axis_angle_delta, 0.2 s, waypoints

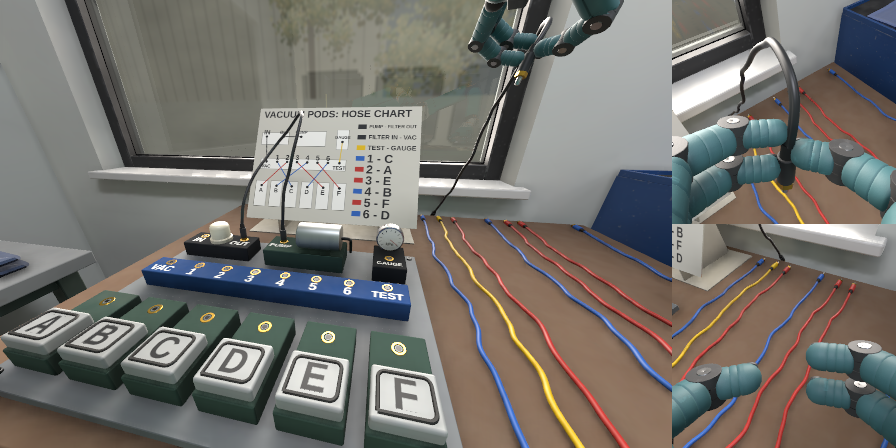R 425 -474 183, 82 30 -48, 35 -94 1, 25, tips 0 -22 129, 12 21 131, -12 21 130. L 537 -238 335, 63 -58 -51, -72 -68 -12, 3, tips 0 12 129, 12 -6 132, -12 -9 130. Base. Head 0 23. Camera 201 1 252, 92 0 -39, 0 -100 0

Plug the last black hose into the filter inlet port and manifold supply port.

right position: -1.4 -1.1 -1.9; rotation: 0.35 0.00 0.94 4.3; gripper: 2.5; thumb: 0.0 -0.1 0.0; index: 0.0 0.0 0.0; middle: 0.0 0.0 0.0
left position: 1.1 1.8 3.0; rotation: 0.58 -0.63 0.52 8.7; gripper: 0.0; thumb: 0.0 -0.8 -0.5; index: 0.0 0.8 -0.5; middle: 0.0 0.5 -0.3
base: 0.0 -0.1 0.0
